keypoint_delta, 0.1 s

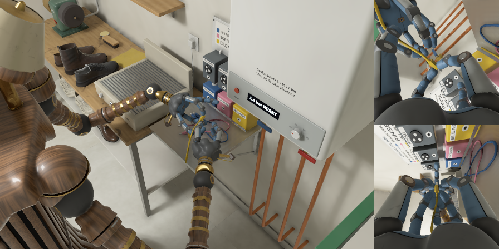R 50 1094 1089, 11 -6 99, -78 61 12, 35, tips 0 -28 179, 27 0 178, 0 27 178, -27 0 178. L 32 1088 1155, 85 14 -51, -12 99 7, 7, tips 0 13 163, 114 1 178, -3 -13 163, -115 0 177. Base. Camera 2115, -3 70 71, 100 4 0

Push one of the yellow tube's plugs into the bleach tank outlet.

R497499508503498500496503501i500500500m500500500r500500500 L500500500501493499499507500t500488490i500499500m503519485r500500500 B500500500
